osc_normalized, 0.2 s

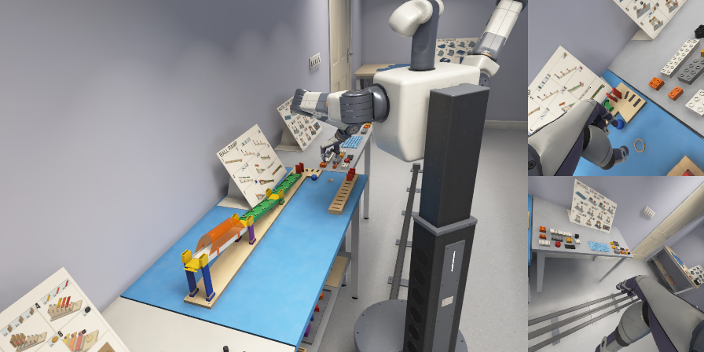R 409 -473 334, 0 0 -100, 100 0 0, 96, tips 15 -12 123, 21 106 124, 4 106 125, -13 107 122, -28 104 102. L 577 56 103, -5 9 -99, -81 -58 -1, 23, tips 15 -20 124, 15 -74 126, 6 -43 74, -10 -40 66, -21 -39 59. Base. Camera -959 860 842, 87 -26 -42, -33 -94 -9

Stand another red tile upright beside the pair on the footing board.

[0.000, 0.000, 0.000, 0.000, 0.000, 0.000, -1.00, 0.000, 0.000, 0.000, 0.000, 0.000, 0.000, 0.000, 0.000, 0.000, 0.000, 0.000, 0.000, 0.000, 0.000, 0.000, -0.238, -0.151, -0.046, 0.032, 0.024, 0.135, 0.52, 0.000, 0.000, 0.000, 0.000, 0.000, 0.000, 0.000, 0.000, 0.000, 0.000, 0.000, 0.000, 0.000, 0.000, 0.000, 0.000, 0.000, 0.000]
